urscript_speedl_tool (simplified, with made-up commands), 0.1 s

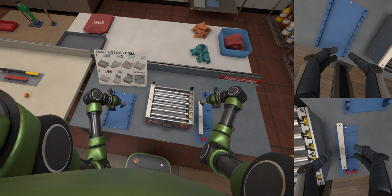R 419 832 385, 11 98 17, 98 -9 -17, 53, tips 0 -35 145, 12 35 147, -12 35 147. L -193 804 355, 2 99 14, 98 -5 18, 27, tips 0 22 146, 12 -21 147, -12 -21 147. Base. Camera 1016, 0 88 47, 100 0 0

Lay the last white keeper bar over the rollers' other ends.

right: speedl(in_tool([-0.073, -0.009, 0.221, 0.18, -0.35, 0.00]), a=5)
right: rq_move(146)
right: set_thumb([0.000, 0.000, 0.000])
right: set_index([0.000, 0.000, 0.000])
right: set_middle([0.000, 0.000, 0.000])
left: speedl(in_tool([0.000, 0.000, 0.000, 0.00, 0.00, 0.00]), a=5)
left: rq_move(202)
left: set_thumb([0.000, 0.000, 0.000])
left: set_index([0.000, 0.000, 0.000])
left: set_middle([0.000, 0.000, 0.000])
set_base([0.000, 0.000, 0.00])
